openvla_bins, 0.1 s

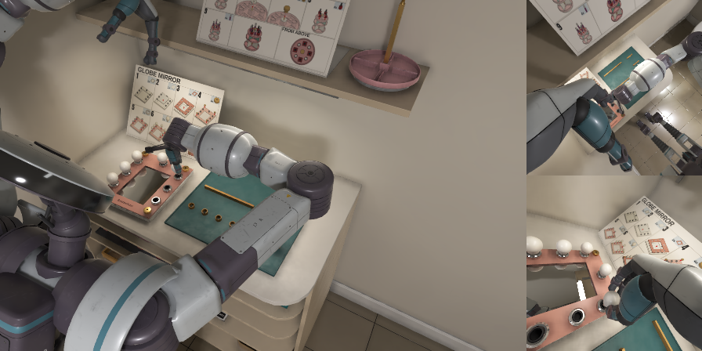R -316 -41 1339, -3 71 71, -32 -68 66, 29, tips 21 33 153, 34 83 155, 8 81 154. L -337 -322 922, -30 95 8, -53 -10 -84, 119, tips 21 14 152, 30 -130 154, 6 -130 154. Base. Camera 1017, 3 -71 -70

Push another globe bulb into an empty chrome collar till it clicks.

128 130 130 128 128 128 29 128 128 127 128 128 128 128 128 128 128 128 128 128 128 128 255 128 128 128 128 128 128 128 128 128 128 128 128
